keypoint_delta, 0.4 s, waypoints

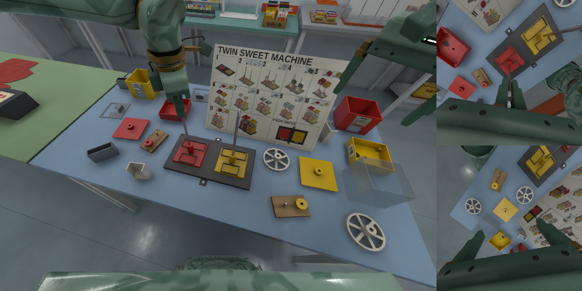R 289 191 243, 0 100 -1, -67 0 75, 110. L -99 282 317, -1 100 0, 36 0 -93, 7. Base. Head 0 54. Camera 495, 0 81 59, 100 0 0

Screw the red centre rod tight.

R501501501501500500501500500 L503501503480499508523499490 B500500500
